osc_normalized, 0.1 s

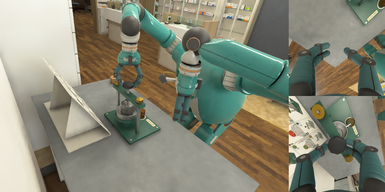R 495 13 235, 1 1 -100, -95 30 0, 42, tips 0 -30 145, 12 29 146, -12 28 146. L 429 289 249, 0 0 -100, -65 -76 0, 35, tips 0 26 145, 12 -25 146, -12 -25 146. Base. Camera 772 640 590, -43 -74 -52, -89 46 8

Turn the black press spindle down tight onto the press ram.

[0.000, 0.000, 0.000, 0.004, 0.012, -0.335, 0.58, 0.000, 0.000, 0.000, 0.000, 0.000, 0.000, 0.000, 0.000, 0.000, 0.000, 0.000, 0.000, 0.000, 0.000, 0.000, 0.45, 0.000, 0.000, 0.000, 0.000, 0.000, 0.000, 0.000, 0.000, 0.000, 0.000, 0.000, 0.000]
